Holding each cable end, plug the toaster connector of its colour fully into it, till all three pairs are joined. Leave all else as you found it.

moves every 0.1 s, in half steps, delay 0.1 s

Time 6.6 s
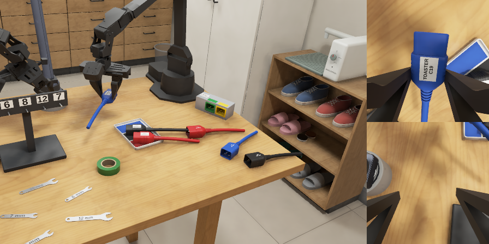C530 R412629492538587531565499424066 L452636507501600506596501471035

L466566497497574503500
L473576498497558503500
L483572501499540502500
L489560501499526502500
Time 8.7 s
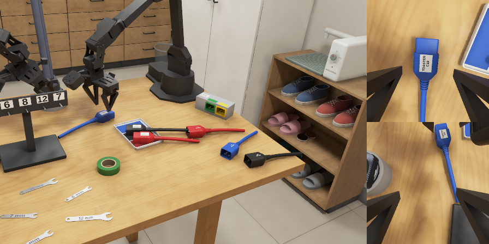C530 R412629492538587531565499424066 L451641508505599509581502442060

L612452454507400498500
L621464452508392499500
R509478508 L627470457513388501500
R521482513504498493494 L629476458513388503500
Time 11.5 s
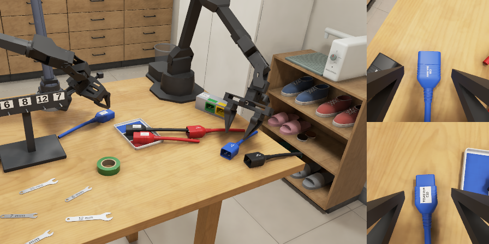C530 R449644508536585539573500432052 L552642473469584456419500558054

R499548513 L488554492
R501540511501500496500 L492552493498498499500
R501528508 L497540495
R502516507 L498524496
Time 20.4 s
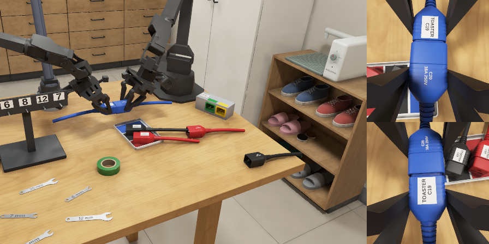C530 R456640495546586523545499411035 L467639500456586474446498584037

R520436562507490477500 L438456483484514510500
R520436562501478474500 L438456483476526506500
R520436562500476473500 L436456482
R520436562504482477500
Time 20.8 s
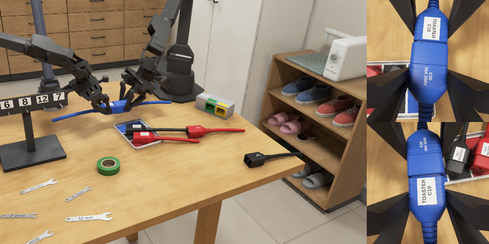C530 R456640495546586523547498412035 L466639500456586474449499586037

R520436562513498482500 L438456483489504512500
R520436562519510485500 L438456483495492514500
R520436562520512486500 L438456483497490516500
L439456484493498515500
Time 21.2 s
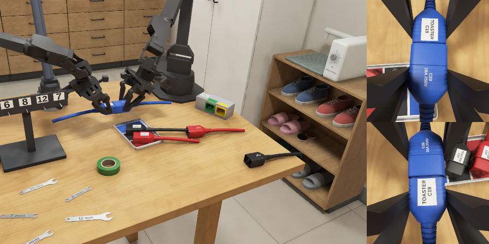C530 R456640495546586523546499411035 L466639500456586474447498584037

R520436560508492478500 L441456483485510511500
R520436560504484477500 L441456483479520509500
R520436560503482476500
L441456483482516508500
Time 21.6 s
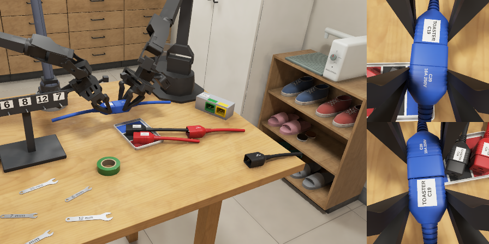C530 R456640495546586523546499411035 L465639500456586474448498585037

L444456483
hold
R520438557 L445458484
R516444546507494482500 L452464485488508508500
R512450532506496487500 L462472488492506506500
R511458515504498490500 L478478492493502505500
R510466498502502494500 L492484493495500503500
R509470489 L502486494497498503500
R510472485501504496500 L507488495
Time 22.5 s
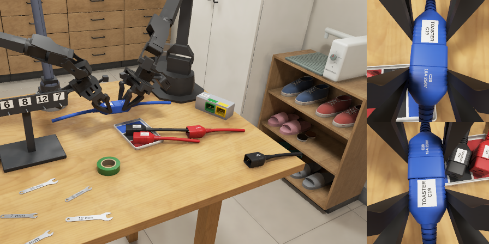C530 R455639495546586523548498412035 L465639500455586474449499586037

R511470491502502494500 L502486494
R511466499 L495484493495500503500
R511466499502500491500 L494484495
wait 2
R513466501502500491525
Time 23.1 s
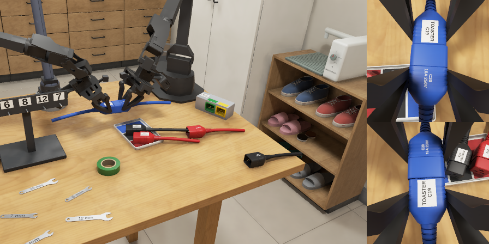C530 R455639495546586524548499412035 L465639500455586475449499586037

hold
L494484495
hold
hold
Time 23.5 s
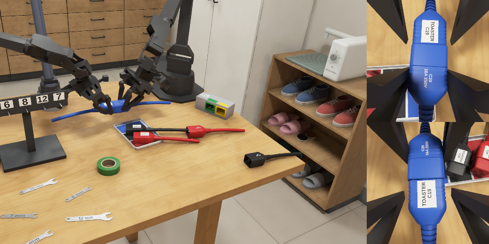C530 R456639495546586524548499412060 L465639500455586475449499586037

hold
R510466501
R508458499
R507448498
R501426498 L497482495
R496404499 L498482496
R480386504 L510478501
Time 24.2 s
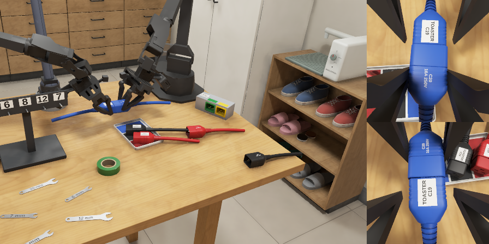C530 R454639495544587524548499412060 L465639500455586475449499586037

R461384514 L526472510
R434406527 L551464518
R412434540502498491500 L574460522494496500500
R399452537502492491500 L597462510494494500500
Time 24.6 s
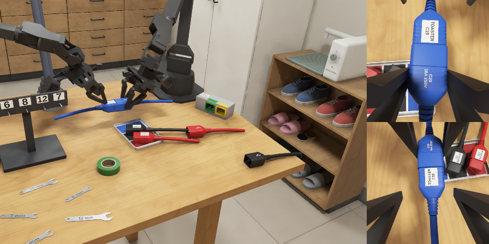C530 R448629496546586523547499412060 L469636502454585475450499586037

R394460522502488491500 L616466492494490500500
R391464498502482491500 L631474468496484499500
R391466476504478490500 L638480448496480499500
R396470468505476491500 L640480428494480498500
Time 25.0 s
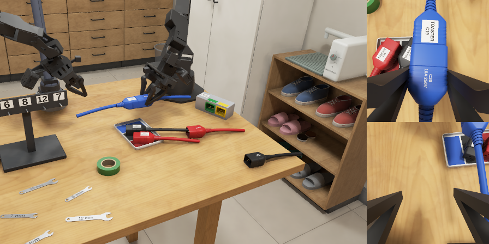C530 R430627499544586526554498416060 L488634502457586472445499583037

R407472461507478492500 L642484419495480496500
R430474465505484494500 L649484415495478496500
R452476476505490494500 L656486413495478496500
R471476488 L660486411495478496500
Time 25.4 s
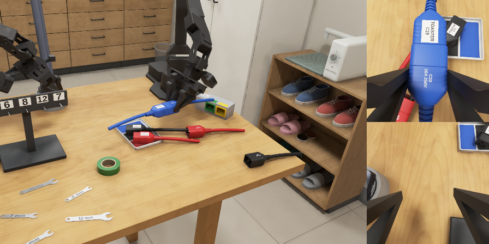C530 R416627494542585533564498423060 L509633491461586468436500577037

L661488412497478495500
L647496419497480495500
L634508428497482495500
L612530441495486496500
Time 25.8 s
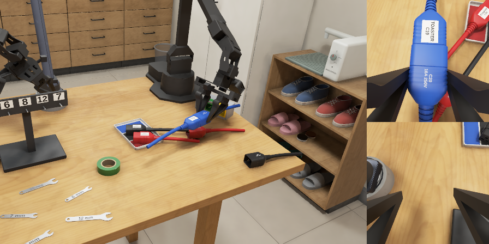C530 R413627493541585535565499424060 L533634479467587464427501569037

L595550452494488495500
L575564462
R504476498501500493500 L559568469493492496500
L542558476494494498500
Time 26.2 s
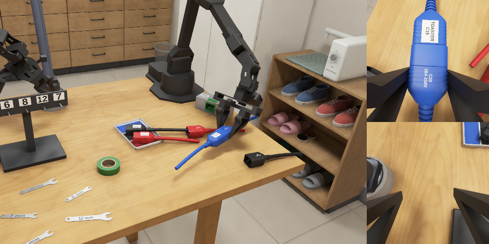C530 R413627493541585535565499424060 L547645473470588463424501564037

L530544481
L520524483
L514508483
L512496486
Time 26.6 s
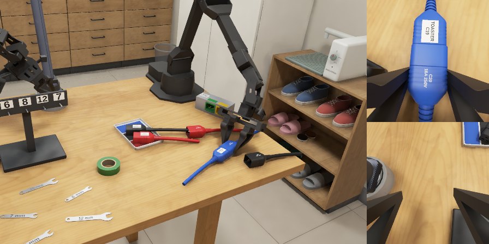C530 R413627493541585534565499424060 L550654472470588462422501563037

hold
hold
L509496492498500496517
hold
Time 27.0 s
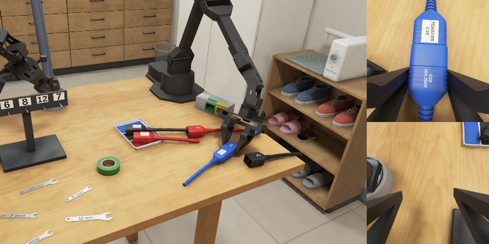C530 R413627493541585534565499424060 L550654471470587461422502563038

hold
hold
L506484490
L506476490
L506462490
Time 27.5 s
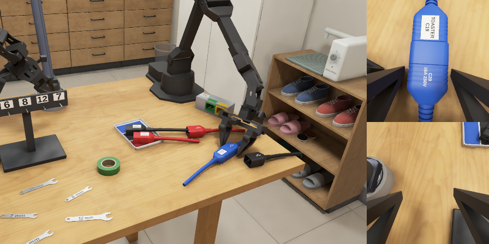C530 R413627493541585534565499424060 L550655472471588462422501563054

L506438490
L505408488493500496506
L494384489492504493500
L474376496495510490500
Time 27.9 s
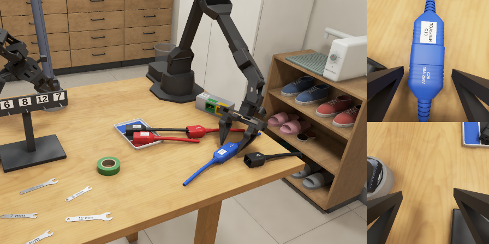C530 R413627493541585534565499424060 L550648472470588463422500563060

L439394506502522486500
L406414514507532482500
L377438523510540479500
L358456533513546476500
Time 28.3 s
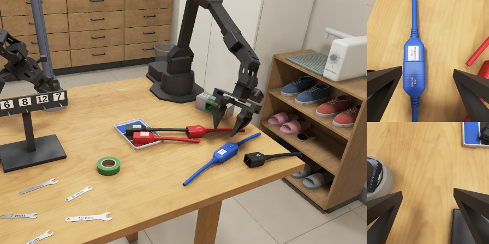C530 R413627493541585534565499424060 L538637475472592472431501573060

L351468540514548475500
L350470542512548474500
L351472540511548472500
L354472540509548471500
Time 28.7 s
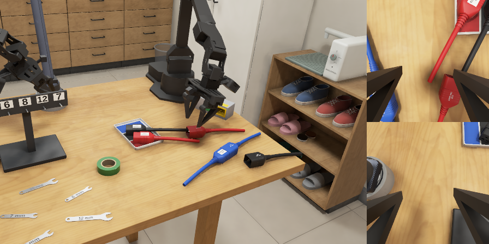C530 R413627493541585534565499424060 L515635481478597488453501588060

L354478540507548471500
L355484541505548470500
L371494536502542473500
L393500529500536479500
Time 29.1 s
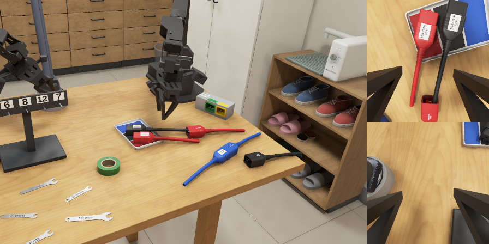C530 R413627493541585534565499424060 L492635488492600498477500597060

L426504521499524486500
L454508510498516490500
L475506505
hold
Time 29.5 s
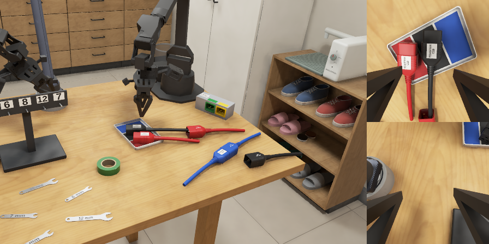C530 R413627493541585534565499424060 L482636490498600498489502599060

L496498499498500499500
hold
L498498499498500499485
L496508499500498500500
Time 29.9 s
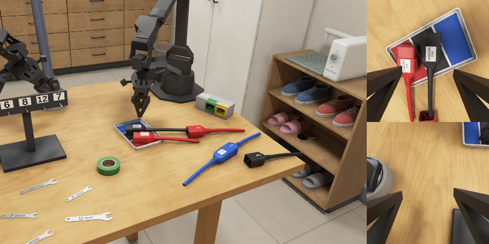C530 R413627493541585534565499424060 L482636490499600498489502599056

L493524502500496500500
L490546502501494498500
L486562504501494498500
L487566502501494498500
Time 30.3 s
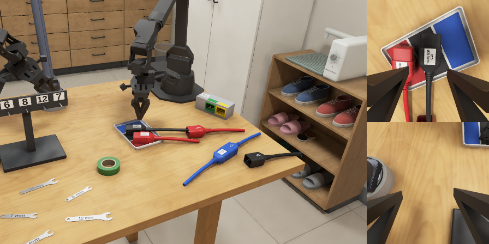C530 R413627493541585534565499424060 L481643491500600500486500599045

L490560502
L494544500
L496530499
L497516497
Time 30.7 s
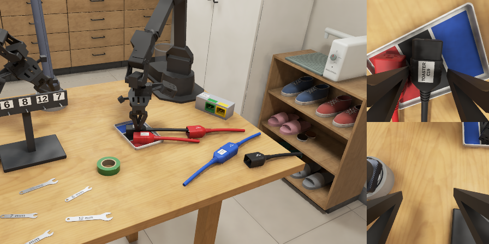C530 R413627493541585534565499424060 L480651491500600501484499599045

hold
L497500497
L497498497497500500460
L497498497497500500460
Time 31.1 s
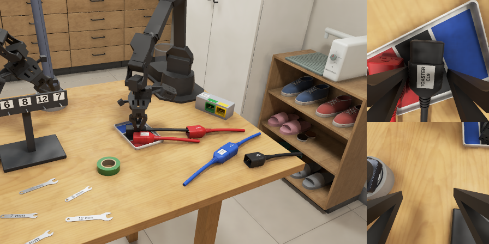C530 R413627493541585534565499424060 L480653491500600500484500599045

L497498497497500500460
L497496497500500500464
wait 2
L497492497497500503500
L497486497496500505500
L494474498494500510500
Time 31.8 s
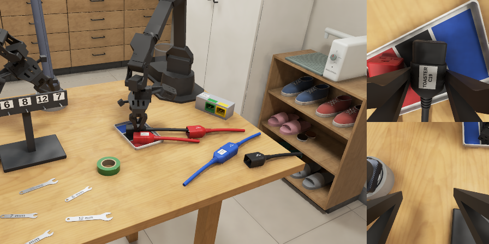C530 R413627493541585534565499424060 L480653491500600500484500599035

L491462498493500515500
L482448493490500518500
L475440489490498518500
L464432487491498513500
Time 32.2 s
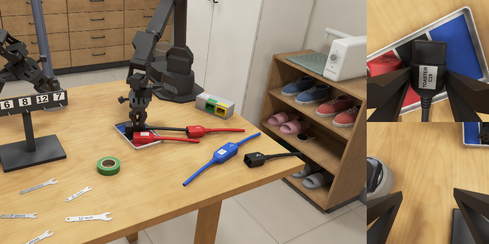C530 R413627493541585534565499424060 L478650492494600499484500599035

L455422485492502509500
L452410485492510501500
L453406491493522496500
L459416499492544493500
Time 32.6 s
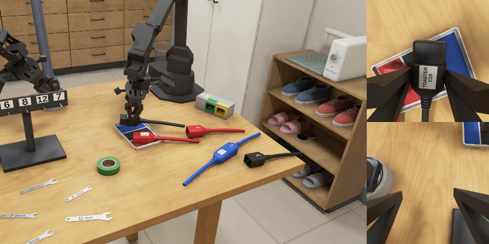C530 R413627493541585534565499424060 L473642491492600500486499599035

L461430506491566495500
L461450514491590498500
L460462518492602501500
L462470520492608501500
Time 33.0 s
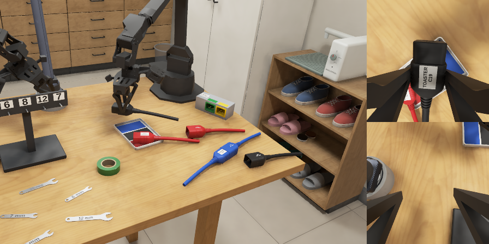C530 R413627493541585534565499424060 L468636494496600502524499597035

L462472520492610503500
L460474518492608503500
L462476520492606503500
L462476520490606505500
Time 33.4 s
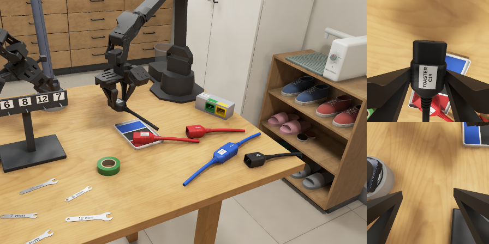C530 R413627493541585534565499424060 L463636498497600504576499565035

L460478521490608505500
L461478524490610505500
L462482525492610503500
L464488527493604505500
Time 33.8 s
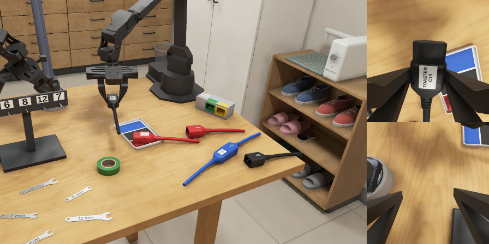C530 R413627493541585534565499424060 L457635502499600504600501509035

L466498524493598505500
L469520521493588505500
L470546516495578503500
L473570513497564503500
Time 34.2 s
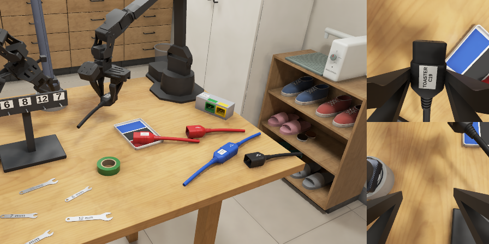C530 R413627493541585534565499424060 L452637506499600503590502456035

L477582512499548502500
L483572507499532502500
L489556504499518502500
L492536501497510503500
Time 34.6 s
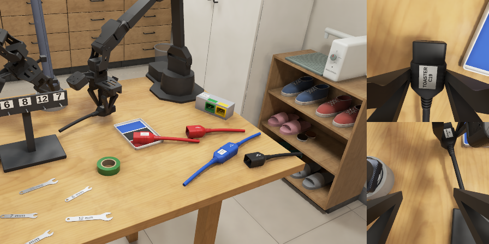C530 R413627493541585534565499424060 L450650508500600503575502434035

L496520499
L494508498
hold
L494500498499502502500
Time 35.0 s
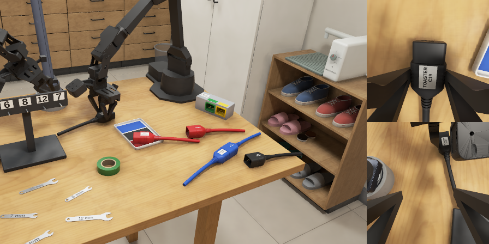C530 R413627493541585534565499424060 L449654508499600503574503433035

hold
hold
L494500498499502502519
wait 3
L494492498
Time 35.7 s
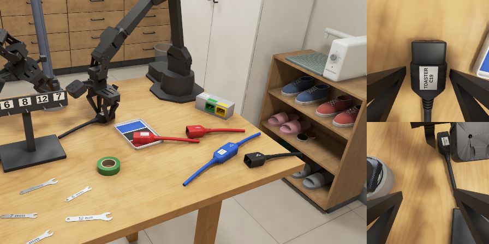C530 R413627493541585534565499424060 L449654508500600503574503433054

L494482498
L494466498
L494440498
L494410492496500505506
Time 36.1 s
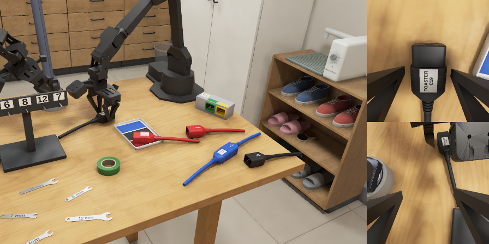C530 R413627493541585534565499424060 L450653509501600505574503433054

L506390484495490503500
L529388475496476502500
L568408461501450498500
L607430447505428497500
